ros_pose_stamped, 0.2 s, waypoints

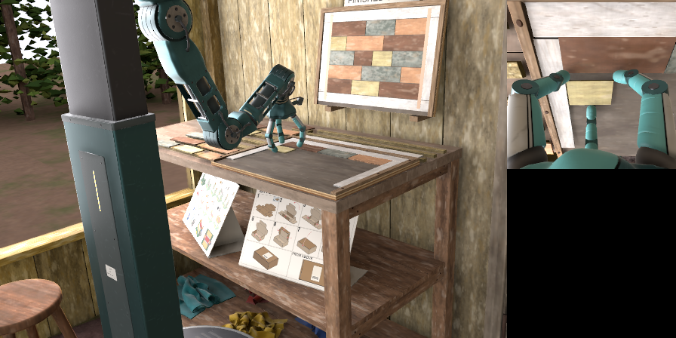R 516 19 33, 10 -1 -99, -57 -82 -5, 76, tips 0 -46 152, 40 23 152, -40 23 153. Base. Camera -708 -1062 452, 67 68 -29, 69 -72 -8
pose: {position: {x: 0.5159, y: 0.0194, z: 0.0328}, orientation: {x: -0.952, y: 0.302, z: -0.049, w: 0.013}}
gripper: {position: 0.0765}
thumb: {thumb_x: 0.0000, thumb_y: -0.0465, thumb_z: 0.1524}
index: {index_x: 0.0402, index_y: 0.0232, index_z: 0.1523}
middle: {middle_x: -0.0405, middle_y: 0.0234, middle_z: 0.1526}
base: {forward: 0.0000, left: 0.0000, turn_left: 0.000}

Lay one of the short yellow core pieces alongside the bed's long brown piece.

pose: {position: {x: 0.5274, y: 0.0192, z: 0.0317}, orientation: {x: -0.952, y: 0.302, z: -0.050, w: 0.013}}
gripper: {position: 0.0766}
thumb: {thumb_x: 0.0000, thumb_y: -0.0470, thumb_z: 0.1524}
index: {index_x: 0.0405, index_y: 0.0235, index_z: 0.1531}
middle: {middle_x: -0.0398, middle_y: 0.0234, middle_z: 0.1527}
base: {forward: 0.0002, left: 0.0000, turn_left: 0.000}
